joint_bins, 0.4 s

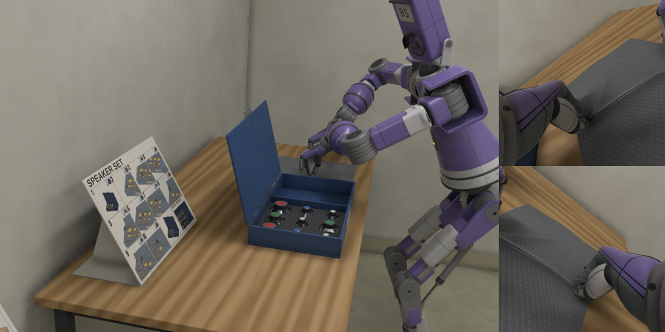R joints 113 78 -124 125 19 -52 92, 424 -315 16, 1 0 -100, 98 -19 1, 0, tips 15 35 125, 22 49 125, 5 51 126, -12 47 121. L joints 88 10 -92 98 23 -81 82, 465 -105 16, 0 0 -100, -98 19 0, 0, tips 15 -38 125, 21 -50 125, 5 -49 125, -12 -47 122. Torso joints 411. Base. Camera 647 2037 771, 2 -95 -32, -100 -4 4

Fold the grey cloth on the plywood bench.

135 135 132 136 139 123 117 0 128 128 128 128 128 128 128 128 128 128 128 128 132 129 132 135 132 121 126 0 128 128 128 128 128 128 128 128 128 128 128 128 128 128 128 128
